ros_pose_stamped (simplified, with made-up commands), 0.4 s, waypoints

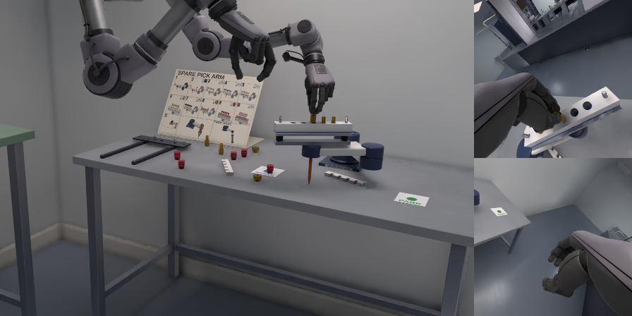R 480 -321 408, 1 0 -100, 100 -1 1, 32, tips 15 23 124, 23 71 125, 5 71 125, -11 40 66, -27 37 59. L 594 153 251, 0 -1 -100, -42 91 0, 3, tips 15 -36 124, 21 -53 125, 5 -55 125, -12 -43 56, -28 -40 51. Base. Camera 691 -1491 564, -19 94 -28, 98 21 3
right_pose: {position: {x: 0.4798, y: -0.3205, z: 0.4083}, orientation: {x: 0.710, y: 0.705, z: 0.003, w: 0.000}}
right_gripper: {position: 0.0324}
right_thumb: {thumb_x: 0.0149, thumb_y: 0.0233, thumb_z: 0.1239}
right_index: {index_x: 0.0226, index_y: 0.0709, index_z: 0.1248}
right_middle: {middle_x: 0.0050, middle_y: 0.0706, middle_z: 0.1250}
right_ring: {ring_x: -0.0113, ring_y: 0.0399, ring_z: 0.0658}
right_little: {little_x: -0.0270, little_y: 0.0373, little_z: 0.0592}
left_pose: {position: {x: 0.5938, y: 0.1534, z: 0.2513}, orientation: {x: 0.216, y: -0.976, z: 0.002, w: 0.001}}
left_gripper: {position: 0.0032}
left_thumb: {thumb_x: 0.0155, thumb_y: -0.0359, thumb_z: 0.1238}
left_index: {index_x: 0.0209, index_y: -0.0528, index_z: 0.1253}
left_middle: {middle_x: 0.0050, middle_y: -0.0553, middle_z: 0.1254}
left_ring: {ring_x: -0.0118, ring_y: -0.0426, ring_z: 0.0557}
left_little: {little_x: -0.0278, little_y: -0.0403, little_z: 0.0512}
base: {forward: 0.0000, left: 0.0000, turn_left: 0.000}

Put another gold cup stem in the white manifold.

right_pose: {position: {x: 0.4799, y: -0.3204, z: 0.4083}, orientation: {x: 0.710, y: 0.705, z: 0.003, w: 0.000}}
right_gripper: {position: 0.0325}
right_thumb: {thumb_x: 0.0149, thumb_y: 0.0228, thumb_z: 0.1239}
right_index: {index_x: 0.0228, index_y: 0.0701, index_z: 0.1248}
right_middle: {middle_x: 0.0050, middle_y: 0.0708, middle_z: 0.1250}
right_ring: {ring_x: -0.0115, ring_y: 0.0405, ring_z: 0.0652}
right_little: {little_x: -0.0271, little_y: 0.0375, little_z: 0.0591}
left_pose: {position: {x: 0.5943, y: 0.1534, z: 0.2462}, orientation: {x: 0.216, y: -0.976, z: 0.002, w: 0.000}}
left_gripper: {position: 0.0000}
left_thumb: {thumb_x: 0.0164, thumb_y: -0.0458, thumb_z: 0.1208}
left_index: {index_x: 0.0210, index_y: -0.0484, index_z: 0.1234}
left_middle: {middle_x: 0.0050, middle_y: -0.0490, middle_z: 0.1223}
left_ring: {ring_x: -0.0116, ring_y: -0.0426, ring_z: 0.0557}
left_little: {little_x: -0.0276, little_y: -0.0404, little_z: 0.0512}
